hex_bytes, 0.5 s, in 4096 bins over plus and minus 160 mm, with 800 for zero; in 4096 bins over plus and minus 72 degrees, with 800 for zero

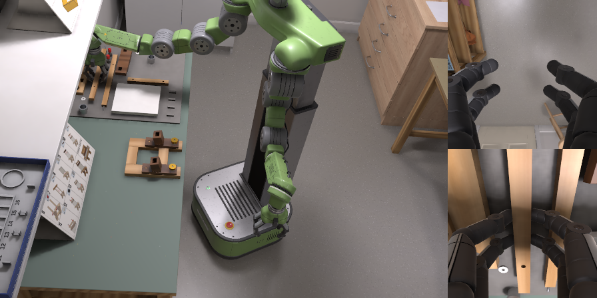R -430 1538 1709, -1 100 0, 100 1 -1, 16, tips 18 -16 145, 18 16 146, -18 16 146, -18 -16 146. L 318 1534 944, 0 100 0, 100 0 -3, 59, tips 19 38 146, 18 -38 146, -18 -38 146, -18 38 146. Base. Camera 1579, 7 76 65, 100 -10 0

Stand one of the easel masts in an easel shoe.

55D98F43992B8286ABFED8008008008008008008008008008008008008037FE7FE800800800864800800800800800800800800800800800800800800800
